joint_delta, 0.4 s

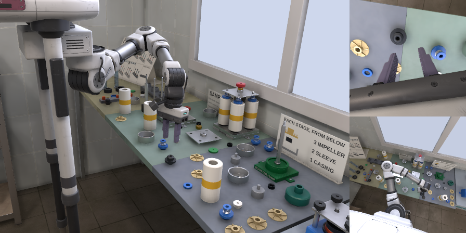R joints -34 107 92 139 78 74 -124, 485 -191 94, -4 -2 -100, -35 94 0, 41. Torso joints 664. Base. Camera -38 -1109 588, 47 80 -36, 87 -49 4

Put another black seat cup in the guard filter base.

R592486558500573484463500 T501 B500500500
